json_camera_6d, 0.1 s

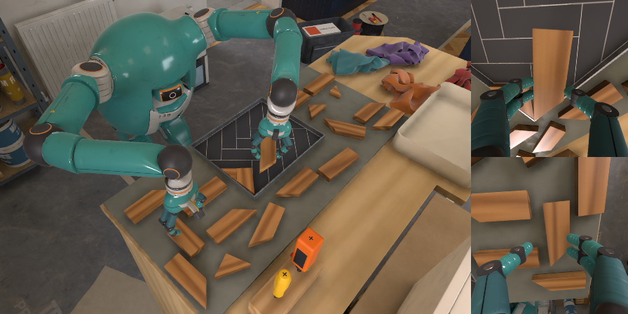R -130 163 861, -2 66 75, -73 51 -46, 53, tips 0 -36 145, 12 34 147, -12 34 147. L 101 -11 1012, -8 65 76, 99 10 2, 44, tips 0 31 145, 12 -31 147, -12 -31 146. Base. Camera 841, 1 -66 -76
{"right": {"position": [-0.130, 0.163, 0.861], "rotation": [0.687, 0.558, -0.466, -0.727, 0.506, -0.464], "gripper": 0.053, "thumb": [0.000, -0.036, 0.145], "index": [0.012, 0.034, 0.147], "middle": [-0.012, 0.034, 0.147]}, "left": {"position": [0.101, -0.011, 1.012], "rotation": [0.063, -0.757, 0.650, 0.995, 0.101, 0.021], "gripper": 0.044, "thumb": [0.000, 0.031, 0.145], "index": [0.012, -0.031, 0.147], "middle": [-0.012, -0.031, 0.146]}, "base": [0.000, 0.000, 0.000]}

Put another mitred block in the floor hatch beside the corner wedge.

{"right": {"position": [-0.139, 0.176, 0.859], "rotation": [0.711, 0.537, -0.453, -0.703, 0.531, -0.473], "gripper": 0.053, "thumb": [0.000, -0.035, 0.145], "index": [0.012, 0.034, 0.147], "middle": [-0.012, 0.034, 0.147]}, "left": {"position": [0.088, 0.022, 0.996], "rotation": [0.011, -0.753, 0.658, 0.996, 0.065, 0.058], "gripper": 0.029, "thumb": [0.000, 0.017, 0.142], "index": [0.012, -0.020, 0.145], "middle": [-0.012, -0.020, 0.144]}, "base": [0.000, 0.000, 0.000]}
